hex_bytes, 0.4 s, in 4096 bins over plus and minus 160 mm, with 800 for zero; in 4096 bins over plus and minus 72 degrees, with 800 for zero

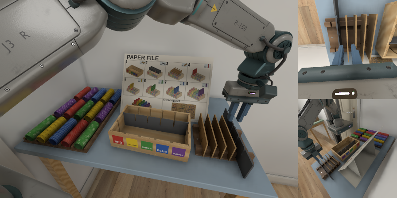R 283 292 344, 0 100 0, -99 0 15, 18. Camera 427, 0 54 84, 100 1 0

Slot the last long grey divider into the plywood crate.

8256F39027FA808820D64
